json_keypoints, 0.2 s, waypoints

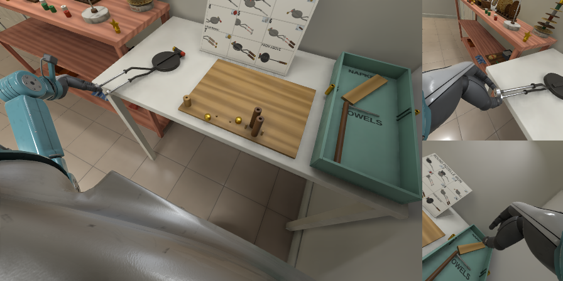R 624 -240 290, 49 11 -87, 84 19 50, 12, tips 15 28 124, 15 67 126, 6 44 74. L 393 619 67, 67 -34 -66, -23 -94 26, 12, tips 13 -27 124, 15 -63 126, 7 -45 64. Base. Head 26 59. Camera 141 30 514, 46 23 -86, 45 -90 0
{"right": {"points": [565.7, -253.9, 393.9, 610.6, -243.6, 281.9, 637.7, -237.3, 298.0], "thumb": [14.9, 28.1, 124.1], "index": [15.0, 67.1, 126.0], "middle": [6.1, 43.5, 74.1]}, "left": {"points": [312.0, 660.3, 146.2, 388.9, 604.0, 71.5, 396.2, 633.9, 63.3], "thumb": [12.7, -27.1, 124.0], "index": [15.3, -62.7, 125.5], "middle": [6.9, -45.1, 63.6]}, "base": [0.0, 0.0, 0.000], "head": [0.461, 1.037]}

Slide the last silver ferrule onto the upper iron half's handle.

{"right": {"points": [565.9, -254.4, 394.1, 610.1, -243.8, 281.8, 637.9, -237.5, 298.2], "thumb": [14.3, 27.6, 124.2], "index": [15.6, 66.8, 126.0], "middle": [6.0, 43.9, 74.0]}, "left": {"points": [328.8, 656.7, 146.7, 406.3, 605.4, 70.1, 411.0, 624.1, 65.0], "thumb": [13.4, -34.9, 122.7], "index": [16.2, -55.5, 123.6], "middle": [6.9, -45.2, 63.8]}, "base": [0.2, 0.4, 0.000]}
